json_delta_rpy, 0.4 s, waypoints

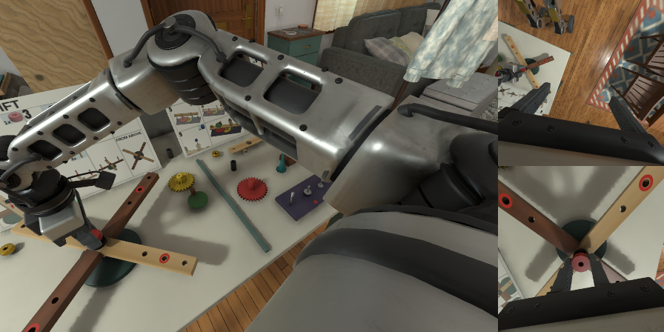R 479 24 96, 0 0 -100, -100 8 0, 31. L 339 406 547, 0 0 -100, 0 100 0, 110. Base. Head -45 44. Camera 98 -58 501, 51 -51 -69, -71 -71 0

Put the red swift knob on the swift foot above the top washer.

{"right": {"grip": 0.39}, "left": {"position": {"x": 0.2, "y": 0.0, "z": 0.0}}, "head": {"pan": 0.2, "tilt": 0.0}}
